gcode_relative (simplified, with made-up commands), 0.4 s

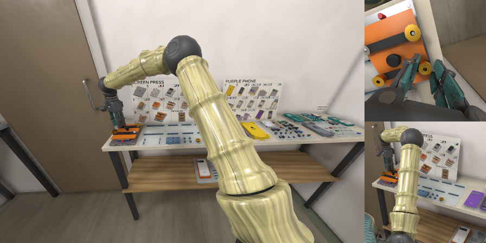R 891 -103 65, -1 -1 -100, 91 42 -1, 32. Base. Head -35 28. Camera 125 -52 433, 72 -50 -48, -57 -82 0

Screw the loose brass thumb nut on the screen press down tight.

G91 G1 X0.4 Y0.6 Z-0.5 A0.4 B-0.3 C47.3 S32.0
